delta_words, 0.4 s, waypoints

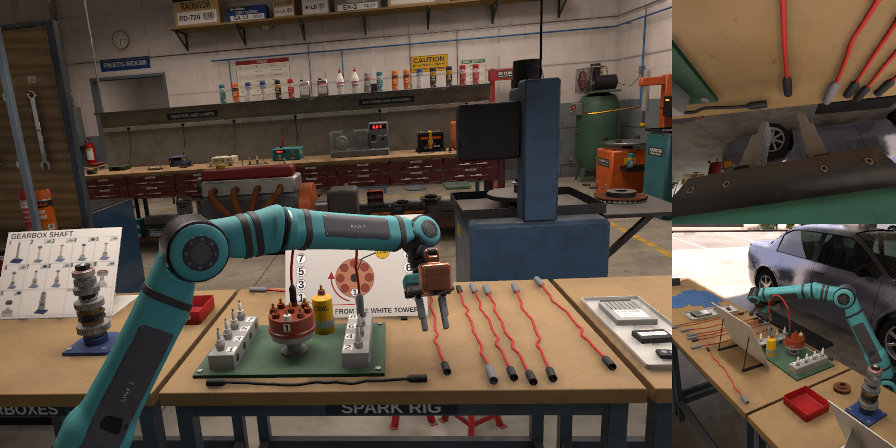R 194 504 1095, 5 82 -58, 100 0 8, 38. Base. Camera 598, -2 22 97, 100 7 0

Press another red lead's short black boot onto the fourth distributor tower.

R right 16 down 22 near 18 tipnear 13 cw 8 B500500500
